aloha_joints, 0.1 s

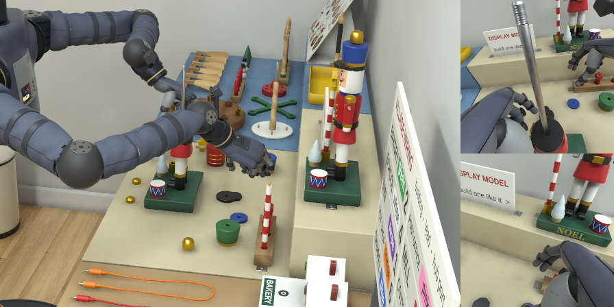R joints 75 35 -75 86 59 -54 68, 671 -78 143, 3 47 -88, 100 -7 0, 59, tips 15 9 124, 23 83 125, 6 83 126, -10 40 66, -21 39 59. L joints 86 39 -85 126 47 -80 114, 501 37 184, 11 -43 -89, -97 -26 1, 46, tips 15 -5 125, 15 -87 125, 6 -44 67, -10 -42 59, -22 -40 53. Torso joints 649. Base. Camera 668 -1728 953, -2 90 -42, 100 5 5
[1.506, 0.676, -1.491, 2.202, 0.816, -1.393, 1.993, 0.48, 0.015, -0.005, 0.125, 0.015, -0.087, 0.125, 0.006, -0.044, 0.067, -0.010, -0.042, 0.059, -0.022, -0.040, 0.053, 1.313, 0.607, -1.310, 1.508, 1.028, -0.941, 1.192, 0.62, 0.015, 0.009, 0.124, 0.023, 0.083, 0.125, 0.006, 0.083, 0.126, -0.010, 0.040, 0.066, -0.021, 0.039, 0.059, 0.649, 0.000, 0.000, 0.000]

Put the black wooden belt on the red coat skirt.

[1.549, 0.788, -1.435, 2.175, 0.977, -1.248, 1.739, 0.48, 0.015, -0.005, 0.125, 0.015, -0.089, 0.125, 0.006, -0.044, 0.073, -0.010, -0.041, 0.063, -0.021, -0.039, 0.056, 1.313, 0.607, -1.310, 1.507, 1.029, -0.941, 1.191, 0.62, 0.015, 0.009, 0.124, 0.023, 0.084, 0.125, 0.006, 0.084, 0.126, -0.010, 0.040, 0.066, -0.021, 0.039, 0.059, 0.649, 0.000, 0.000, 0.000]
